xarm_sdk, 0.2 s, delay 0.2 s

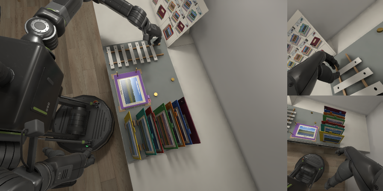R 251 -188 1104, -42 22 -88, 90 -1 -44, 96, tips 15 -12 123, 23 106 124, 6 106 125, -10 40 66, -22 39 60. L 500 432 866, 0 0 -100, -94 -34 0, 13, tips 15 -33 124, 24 -60 125, 6 -61 125, -10 -41 66, -21 -39 60. Base. Camera 426 -155 1592, 6 33 -94, 99 8 9
right.set_servo_cartesian([250.8, -188.3, 1104.3, -153.5, -11.0, 83.6])
right.set_gripper_position(850)
right.move_thumb(15.1, -12.3, 123.0)
right.move_index(23.3, 105.6, 124.3)
right.move_middle(5.9, 106.3, 125.3)
right.move_ring(-9.8, 40.4, 66.0)
right.move_little(-21.5, 38.6, 60.1)
left.set_servo_cartesian([500.2, 431.9, 865.7, 179.8, 0.3, -70.1])
left.set_gripper_position(112)
left.move_thumb(15.0, -33.1, 124.3)
left.move_index(24.0, -60.3, 125.2)
left.move_middle(5.9, -61.0, 125.1)
left.move_ring(-9.7, -40.6, 65.9)
left.move_little(-21.4, -38.7, 59.7)
base.move(0.0, 0.0, 0.0)

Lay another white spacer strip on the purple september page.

right.set_servo_cartesian([250.8, -188.4, 1104.2, -153.5, -11.1, 83.6])
right.move_thumb(14.9, -12.0, 123.1)
right.move_middle(5.4, 106.3, 125.3)
right.move_ring(-9.9, 40.4, 66.5)
right.move_little(-20.9, 38.4, 60.4)
left.set_servo_cartesian([501.5, 431.2, 864.6, 180.2, -0.1, -70.1])
left.move_thumb(15.0, -33.0, 124.3)
left.move_index(24.0, -60.2, 125.4)
left.move_middle(5.9, -61.2, 125.1)
left.move_ring(-9.7, -40.7, 65.9)
left.move_little(-21.2, -38.6, 59.7)
